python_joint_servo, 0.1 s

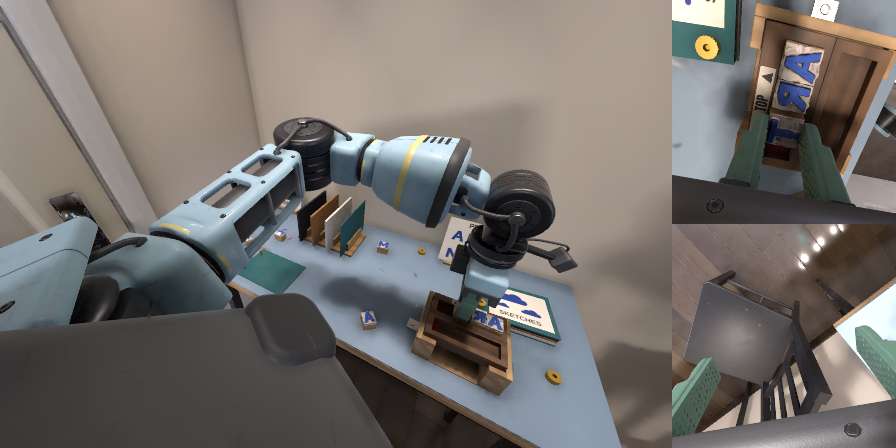R joints 158 43 -89 109 -53 106 -108, 388 -190 324, 0 0 -100, 0 100 0, 110. L joints 132 38 -100 103 -82 86 1, 510 175 94, 1 1 -100, -88 -47 -1, 26. Torso joints 375. Base. Head 57 35. Camera 173 74 454, 44 69 -57, 84 -54 0
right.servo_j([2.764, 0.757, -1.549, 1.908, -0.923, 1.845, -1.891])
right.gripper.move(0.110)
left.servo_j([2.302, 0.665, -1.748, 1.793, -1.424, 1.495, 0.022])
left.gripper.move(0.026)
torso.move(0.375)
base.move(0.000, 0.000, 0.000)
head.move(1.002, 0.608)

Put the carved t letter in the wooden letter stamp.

left.servo_j([2.287, 0.665, -1.754, 1.797, -1.439, 1.482, 0.025])
left.gripper.move(0.022)
head.move(1.000, 0.608)
